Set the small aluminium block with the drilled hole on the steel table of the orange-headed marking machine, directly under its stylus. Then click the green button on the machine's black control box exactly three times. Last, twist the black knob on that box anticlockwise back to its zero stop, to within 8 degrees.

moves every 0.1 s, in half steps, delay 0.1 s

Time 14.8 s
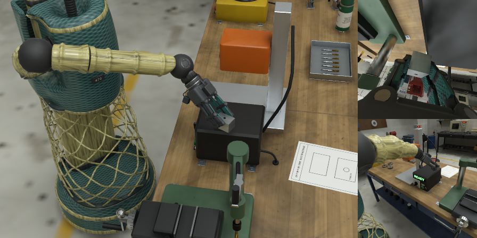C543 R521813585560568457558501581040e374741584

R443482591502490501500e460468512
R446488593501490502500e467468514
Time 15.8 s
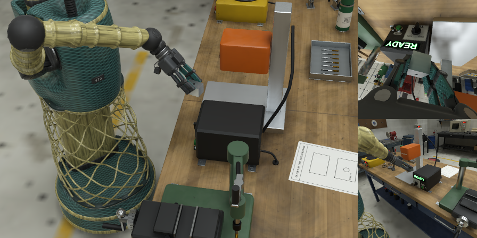C543 R495817637564568464549501587040e368726595

R515556587502492501500
R538558574500488500500e586526523
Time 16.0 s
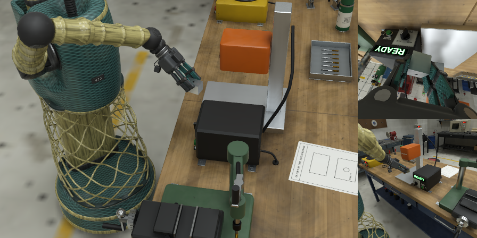C543 R496823647565568466547500589040e375726598

R559560560500486500500e590540516
R577558542500484500500e584548511
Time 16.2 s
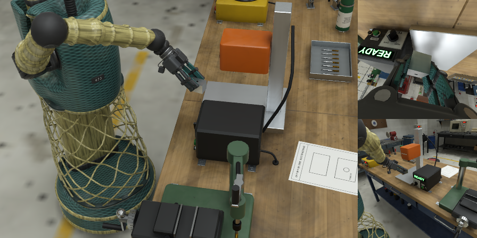C543 R501830655566568469542501591040e384728601

R587554527500482500500
R590550517500482500500
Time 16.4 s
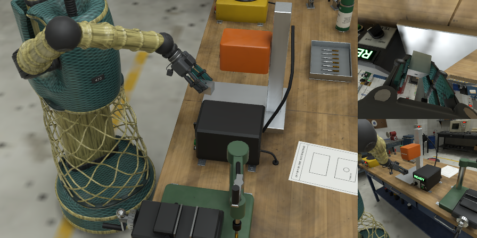C543 R510837659568569473537501593040e394733603

R593548513501482498500
R595548510501482498500
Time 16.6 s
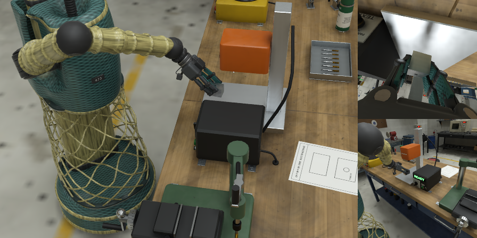C543 R522844661570569479529500596040e405742604

R588546510499484498500e559564504
R562544507499488498500e545568489
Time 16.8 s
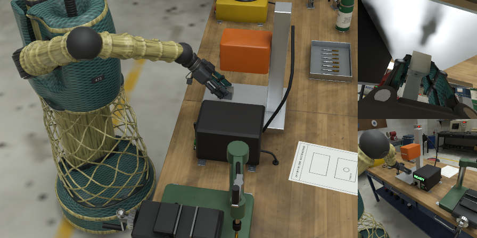C543 R530848662571569482524500597040e409745605

R536540502e532558487
R515528496500498500500e516534489
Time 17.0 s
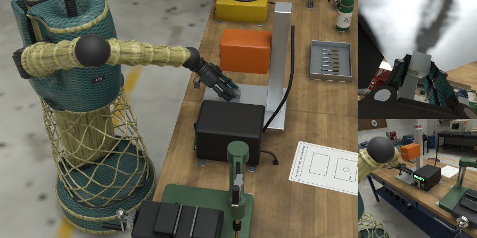C543 R536853664571568485521500598040e414752604

R503520497500498500500e506518492
R500508500
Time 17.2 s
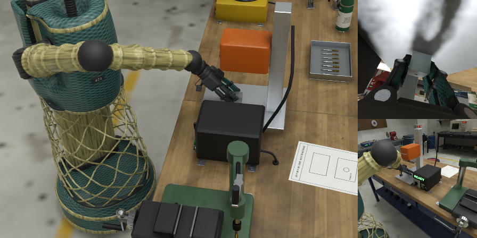C543 R537856663571569485520500598040e416756603

hold
hold
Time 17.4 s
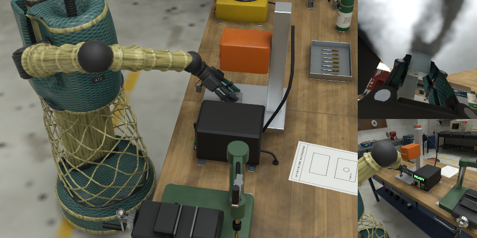C543 R537856663572568486520500598040e416757603

R496502499
R492502500498500501524
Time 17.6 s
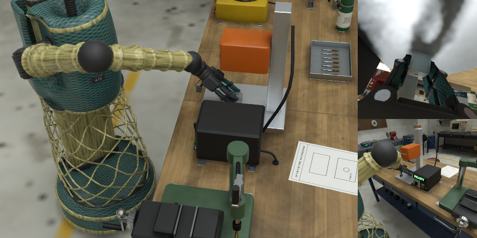C543 R537856663572568486520500598040e416757603

hold
hold
